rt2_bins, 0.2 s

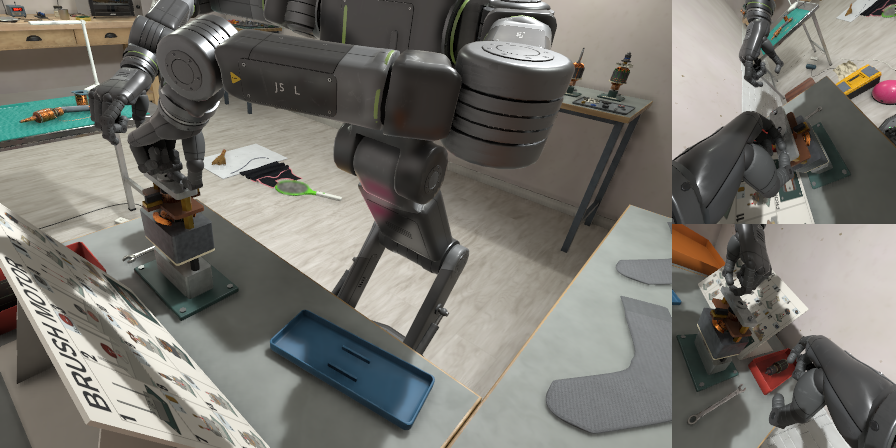R 436 -246 1021, 25 17 -95, 78 54 31, 33, tips 15 13 109, 15 80 110, 7 43 74, -10 40 66, -22 39 59. L 448 -25 1025, 0 1 -100, -7 100 1, 0, tips 17 -37 105, 19 -56 108, 7 -45 63, -10 -43 56, -22 -41 51. Base. Camera 694 490 1303, -64 -56 -52, -69 72 6

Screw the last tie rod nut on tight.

0 128 128 128 128 128 128 166 128 128 128 128 128 128 128 128 128 128 128 128 128 128 128 128 127 128 128 128 53 254 128 128 128 128 128 128 128 128 128 128 128 128 128 128 128 128 128 128
